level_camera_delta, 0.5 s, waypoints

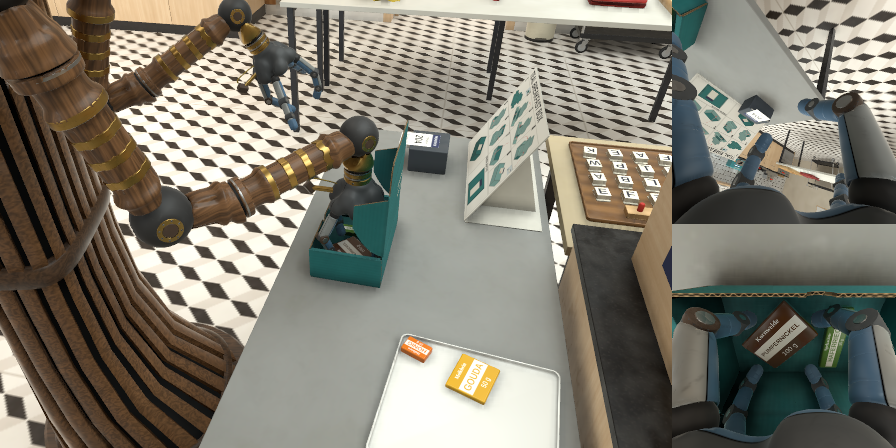R 45 806 989, 0 100 0, 86 0 52, 107, tips 0 -64 179, 64 0 179, 0 63 179, -64 0 179. L -92 629 1393, 55 83 7, -83 54 10, 61, tips 0 41 179, 146 0 157, 0 -40 179, -146 0 158. Base. Camera 841, 0 60 80, 100 0 0

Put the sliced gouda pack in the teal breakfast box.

R500432500t500500500i500500500m500500500r500500500 L500500500500500500499t500500500i501500500m500500500r500500500
